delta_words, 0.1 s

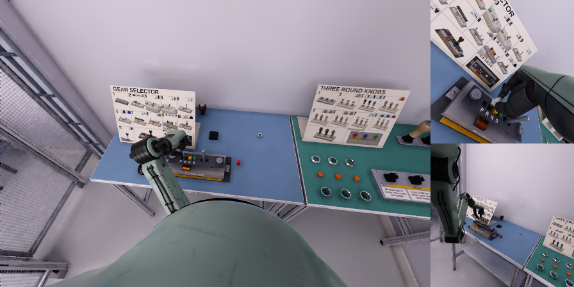R -152 663 432, 25 97 6, 14 -10 99, 1, tips 19 41 148, 22 68 150, 8 54 76, -13 51 67. Base. Camera 1647, 0 81 58, 100 0 0

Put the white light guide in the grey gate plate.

R right 11 down 16 near 2 cw 1 close 1t502513497i502488496m500499500r500501500 B500500500
